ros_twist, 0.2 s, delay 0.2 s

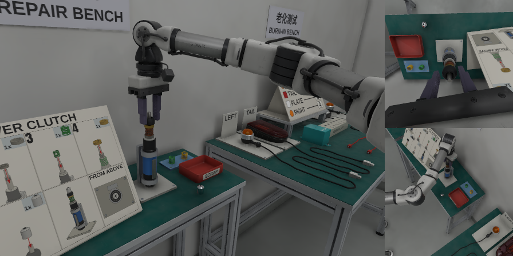R 849 157 979, 1 0 -100, -49 87 -1, 41. Camera 155 354 1204, 85 -41 -33, -42 -91 4

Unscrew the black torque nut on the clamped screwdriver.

twist: {linear: {x: 0.003, y: 0.005, z: -0.001}, angular: {x: 0.00, y: 0.00, z: -1.56}}
gripper: {position: 0.041}
